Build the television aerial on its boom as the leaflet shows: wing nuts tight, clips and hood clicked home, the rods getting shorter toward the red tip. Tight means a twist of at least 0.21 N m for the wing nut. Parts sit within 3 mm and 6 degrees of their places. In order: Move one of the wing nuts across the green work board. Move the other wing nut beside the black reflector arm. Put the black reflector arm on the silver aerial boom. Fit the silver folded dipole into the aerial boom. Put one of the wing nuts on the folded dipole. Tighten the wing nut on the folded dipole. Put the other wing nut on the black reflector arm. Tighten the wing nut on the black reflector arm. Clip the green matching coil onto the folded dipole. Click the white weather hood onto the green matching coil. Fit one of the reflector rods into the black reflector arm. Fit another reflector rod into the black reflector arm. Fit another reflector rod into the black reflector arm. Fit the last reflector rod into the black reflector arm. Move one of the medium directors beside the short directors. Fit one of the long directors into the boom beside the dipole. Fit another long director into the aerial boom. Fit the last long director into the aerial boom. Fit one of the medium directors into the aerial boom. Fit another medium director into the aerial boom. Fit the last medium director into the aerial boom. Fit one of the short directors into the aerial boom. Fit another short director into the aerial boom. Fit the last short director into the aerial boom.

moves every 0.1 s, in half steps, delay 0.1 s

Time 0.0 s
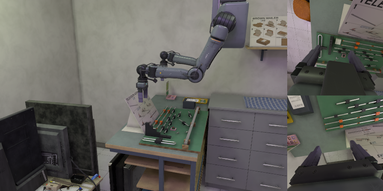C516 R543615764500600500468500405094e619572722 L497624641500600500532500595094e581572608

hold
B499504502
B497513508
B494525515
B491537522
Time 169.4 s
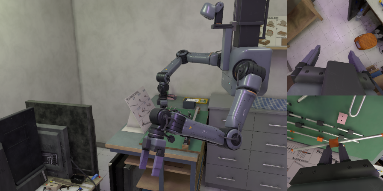C516 R535661658498600506519506402025e576557706 L501635442476588459454527585094e594623487

R573490380508440501500e450494429
R573488380506438502500e449494418 Le500504500
R572486382506438502500e450494408
R569488379505440504500e449476379
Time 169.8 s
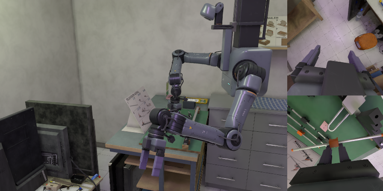C516 R551658632492599510561512422025e566555691 L501634442476588459454527585094e593624487

R571490380504440506500e456474360
R569494385504440506500e469488361
R556524406503452503500
R540554432501466503500
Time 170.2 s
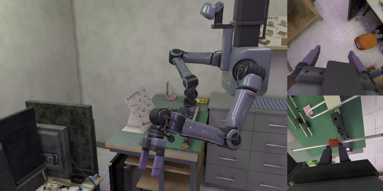C516 R567659604483598508590518461025e555553656 L501634442476588459454527585094e594623487

R520558465499482502500
R506546491
R500526500
R499510502500500500500
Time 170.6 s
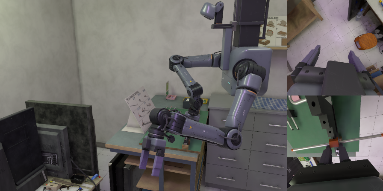C516 R570669599482598506593519468025e555562650 L501635442476588459454527585094e594623487

hold
hold
hold
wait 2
R499508502
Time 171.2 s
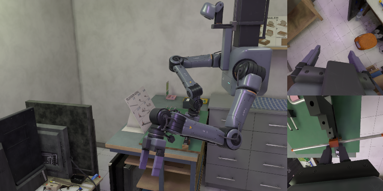C516 R570669599482598506593519468025e555562650 L501635442476588459454527585094e594623487

R500514506
R498510506
R494502504
R495500502497500492500
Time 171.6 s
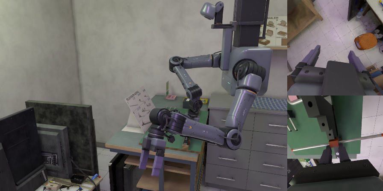C516 R569671600482598506593519468025e555563651 L501635442476588459454527585094e594623487

R495502502495500485500
R495504502494500483500
R497506501496500483500e501500530
R500506500496500488500
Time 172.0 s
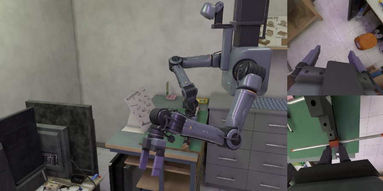C516 R569672600494600502594507467025e555563658 L501635442476588459454526585094e594623487

R500506500495500490500
hold
hold
hold
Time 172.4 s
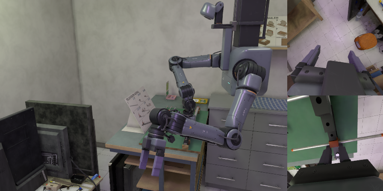C516 R569673600500600500595500467025e556564661 L501635442476588459454526585094e594623487

R500506500
R500510500
R500512500
R500514500
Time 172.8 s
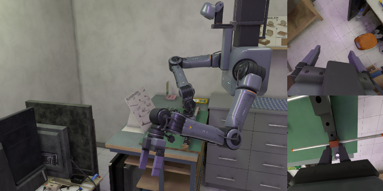C516 R569673600500600500595500467025e556564661 L501635442476588459454526585094e594623487

R500508500
R500502500
R500500500
hold
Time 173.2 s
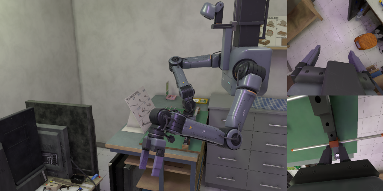C516 R569673600500600500595500467025e556565661 L501635442476588459454527585094e594623487

hold
R500500500500500500510
R500500500500500500509
hold
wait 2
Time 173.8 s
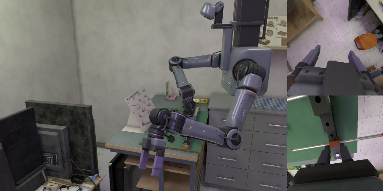C516 R569673600500600500595500467035e556565661 L501635442476588459454527585094e594623487

hold
R499488502
R499464502
R485456526500514500500e503460531
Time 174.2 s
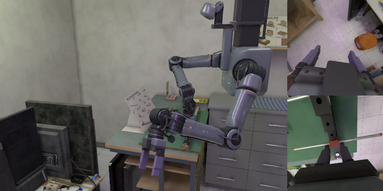C516 R569669600500600500595500467034e556562662 L501635442476588459454527585094e594623487

R463470567500538500500
R447490602500554500500
R440508620500562500500
R437520623500568500500e546504608
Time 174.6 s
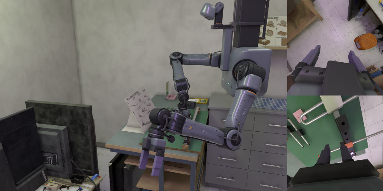C516 R560666617499600500580500440034e559558676 L501635442476588459454526585094e593624487

R436522625501568498500e549504594
R434520625500568500500e551504584
R436522625500568500500e550510571
R436522625500566500500e546512559
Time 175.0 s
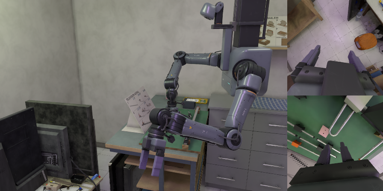C516 R546671645500600500539500408034e570559698 L501635442476588459454526585094e594624487

R437522623500566500500e538514545
R437520622502566501500e527514530
R440516614502562501500e522514521
R452518589499548502500e511514511
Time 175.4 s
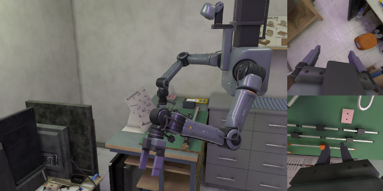C516 R532675672501600500489500401034e579562708 L501634442476588459454526585094e594624487

R471520557499532502500
R485516528502516501500
hold
R498502499
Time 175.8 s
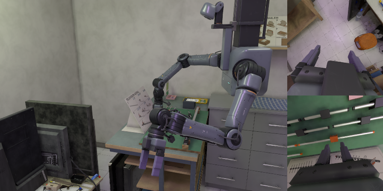C516 R527679684500600500468500405034e580565710 L501635442476588459454527585094e594623487

hold
hold
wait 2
R500514500
R500528500
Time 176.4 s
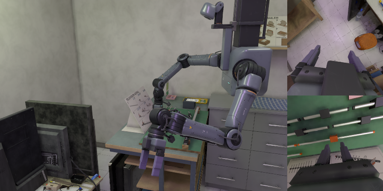C516 R526679683500600500468500405034e579566709 L501635442476588459454527585094e594623487

R501532498
R501526498
R503518499
R503510499499500502466
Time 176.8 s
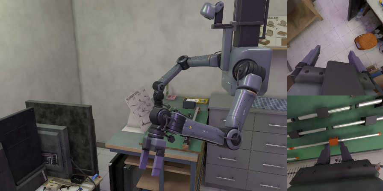C516 R527686683500600500468500405034e579569707 L501635442476588459454527585094e594623487

hold
R502500501
hold
hold
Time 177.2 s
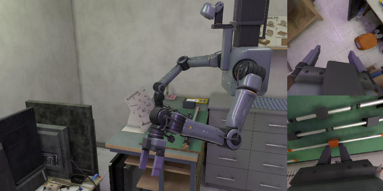C516 R527687683500600500468500405026e579570708 L501635442476588459454527585094e594623487

hold
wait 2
R500478500
R501450498
R502422494501496498500e512454518
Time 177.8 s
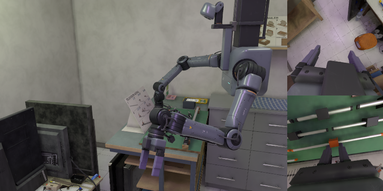C516 R527683683499600500468500405025e580567710 L501635442476588459454527585094e594623487

R510406485501490498500e512442518 Le501500498
R527406459503476497500
R542420431505460498500
R557448404507444498500
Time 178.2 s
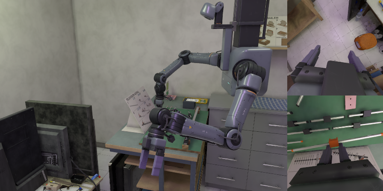C516 R530665678500600501477501403025e582557712 L501634442476588459454526585094e594623487

R566466391509436499500e468470466
R569474385509434499500
R566476386508434501500
R566476386506434500500
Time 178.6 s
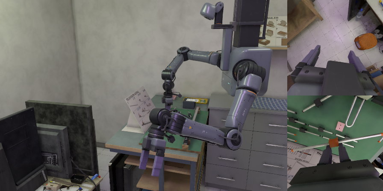C516 R545655652497600508529508405025e574550703 L501635442476588459454527585094e594623487

R567476384506434502500e445480416
R567476384507434505500e442478396
R567478384507434505500e446466376
R564486386504434506500e457462358
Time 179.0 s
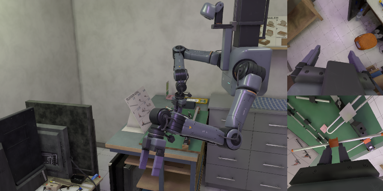C516 R560650627489599510572515432025e561545679 L501635442476588459454527585094e594623487

R560500395504438506500e468484363
R545536423503456503500e477526394
R526570454500476500500e485556434
R509568482500490500500
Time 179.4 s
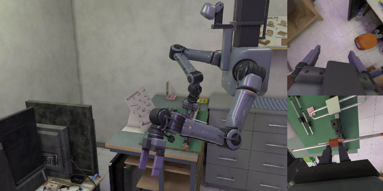C516 R571652608482598508591519464025e556545658 L501634442476588459454527585094e594623487

R501548498499498502500
R500526500
hold
hold
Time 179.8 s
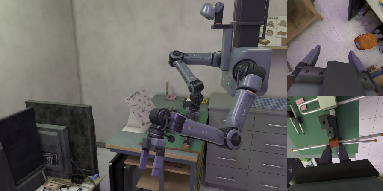C516 R572664605482598506593519468025e555554654 L501635442476588459454527585094e594623487

R499500502
hold
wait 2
R500506504
R502514507
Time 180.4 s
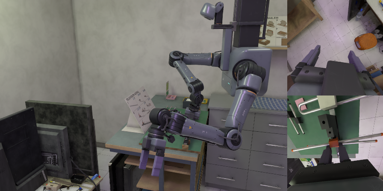C516 R572664606482598506593519468025e555554654 L501635442476588459454527585094e594624487

R498510506
R493502502499500497500
R493500502497500490500
R495502502495500485500
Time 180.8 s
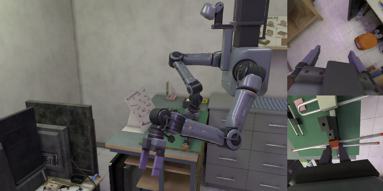C516 R571666607485599505593516468025e555555657 L501635442476588459454527585094e594624487

R497504501494500483500
R500506500494500483500
R500506500494500487500
R500504500495500490500
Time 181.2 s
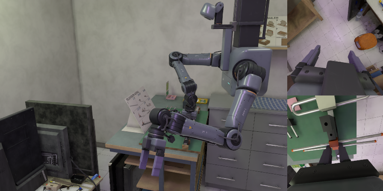C516 R571667607498600501594502467025e556557665 L501635442476588459454526585094e594624487

hold
R500502500
hold
hold
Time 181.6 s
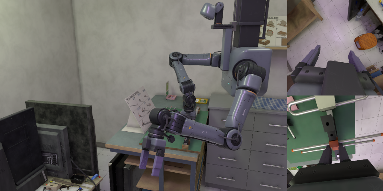C516 R571667607500600500594500467025e557557667 L501635442476588459454527585094e594624487

R500504500
R500510500
R500512500
R500514500
R500508500
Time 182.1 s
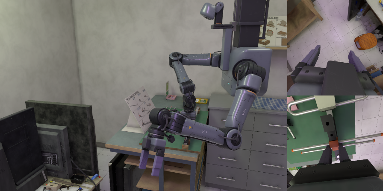C516 R571667607501600501594500467025e556558666 L501635442476588459454527585094e594623487

R500502500
R500500500
hold
hold
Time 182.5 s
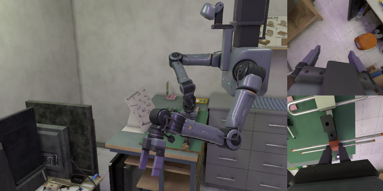C516 R572668607500600500594500467025e557558667 L501635442476588459454526585094e594624487

R499500502500500500510
R499500502500500500509
hold
hold
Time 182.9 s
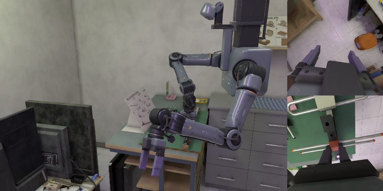C516 R571668607500600499594500467025e557558667 L501635442476588459454527585094e594624487

hold
hold
R500488500e500482496
R500464500e501466498
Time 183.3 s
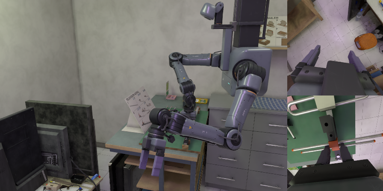C516 R571668607500600500594500467034e557558667 L501635442476588459454527585094e594624487

R497440514500504500500
R492424538500512500500
R482440573500522500500
R473482608501534498500
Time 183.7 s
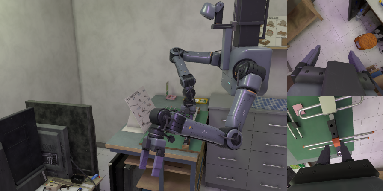C516 R570654612500600499592500461034e561546678 L501635442476588459454526585094e594623487

R471514630501540498500e560504622
R471524635500542500500e572510623
R469526634500542500500e586530622
R468528636500542500500e594544610
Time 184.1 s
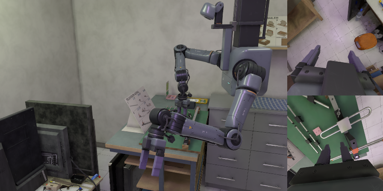C516 R564655637500600499579499438034e572547699 L501635442476588459454526585094e594623487

R470528637502542501500e597540594
R471526635502542501500e588526571
R469526634502542501500
R467526633500542500500e569526542
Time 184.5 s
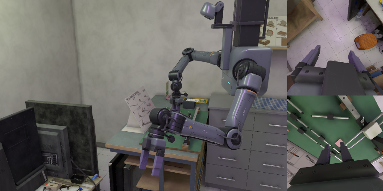C516 R558661667500600500555499416034e593555720 L501635442476588459454526585094e594623487

R469526634500542500500
R471524635502542501500
R466524635502542501500
R466526635502542501500
